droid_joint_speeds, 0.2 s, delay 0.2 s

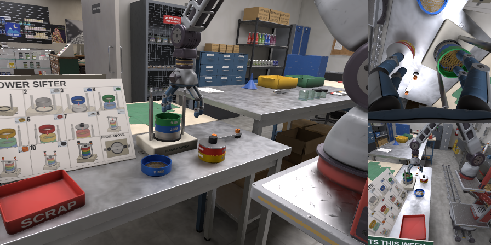R joints -6 35 104 -1 40 -24, 793 53 172, 0 -1 -100, 86 51 0, 108, tips 18 -62 146, 18 62 147, -18 62 147, -18 -62 146. Torso joints 482. Base. Camera 115 541 382, 77 -57 -29, -58 -81 6

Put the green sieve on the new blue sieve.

[0.02, 0.33, -0.49, 0.00, 0.16, -0.02, 0.14, 0.000, 0.000, 0.000, 0.000, 0.000, 0.000, 0.000, 0.000, 0.000, 0.000, 0.000, 0.000, 0.000, 0.000, 0.000, 0.00]
